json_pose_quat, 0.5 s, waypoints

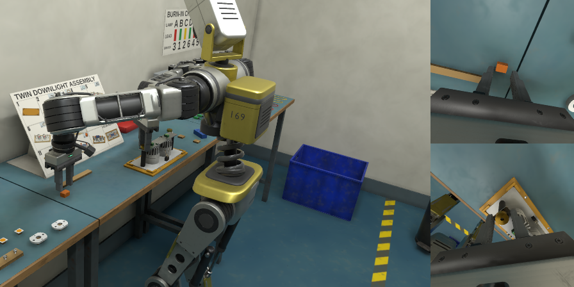R 312 -32 97, 0 0 -100, 87 -49 0, 34. L 401 279 43, 0 0 -100, -3 100 0, 34. Base. Camera -421 1150 713, 33 -86 -38, -90 -41 13
{"right": {"position": [0.312, -0.032, 0.097], "rotation": [0.001, -0.863, -0.505, -0.001], "gripper": 0.034}, "left": {"position": [0.401, 0.279, 0.043], "rotation": [0.002, -0.017, 1.000, 0.000], "gripper": 0.034}, "base": [0.000, 0.000, 0.000]}

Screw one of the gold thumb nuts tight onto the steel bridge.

{"right": {"position": [0.312, -0.031, 0.097], "rotation": [0.001, -0.456, -0.890, -0.001]}, "left": {"position": [0.401, 0.279, 0.042], "rotation": [0.002, -0.021, 1.000, 0.001]}}
